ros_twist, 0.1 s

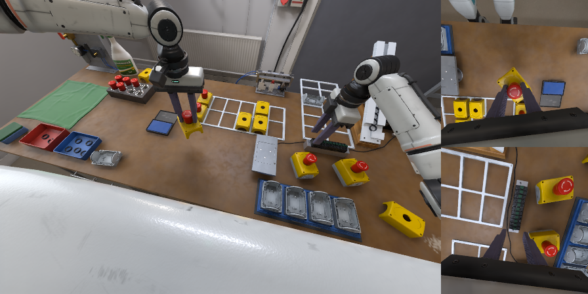R 559 -276 88, 0 0 -100, -100 -1 0, 46. L 462 200 176, -1 0 -100, -16 99 0, 35. Base. Head 13 57. Camera 138 15 547, 53 12 -84, 22 -98 0

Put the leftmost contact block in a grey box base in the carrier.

right_twist: {linear: {x: 0.002, y: -0.007, z: -0.047}, angular: {x: 0.00, y: 0.00, z: -0.13}}
right_gripper: {position: 0.046}
left_twist: {linear: {x: 0.000, y: 0.000, z: 0.000}, angular: {x: 0.00, y: 0.00, z: 0.00}}
left_gripper: {position: 0.025}
cmd_vel: {linear: {x: 0.000, y: 0.000}, angular: {z: 0.00}}
head: {pan: 0.00, tilt: 0.00}
